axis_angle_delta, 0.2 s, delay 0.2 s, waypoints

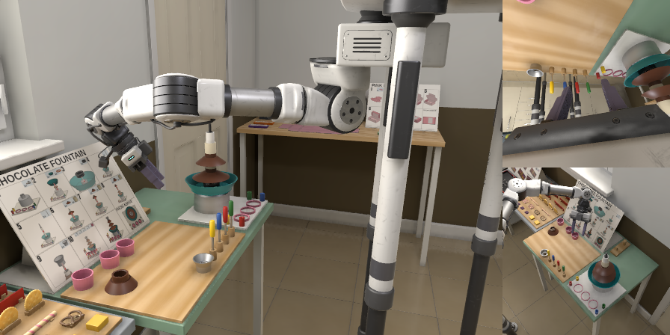R 720 -33 193, -53 -28 -80, 46 -89 1, 54. Base. Camera 176 947 562, 26 -92 -29, -96 -27 0

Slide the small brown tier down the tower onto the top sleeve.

position: 0.3 5.0 -1.9; rotation: -0.20 0.97 0.13 1.6
base: 0.0 0.0 0.0
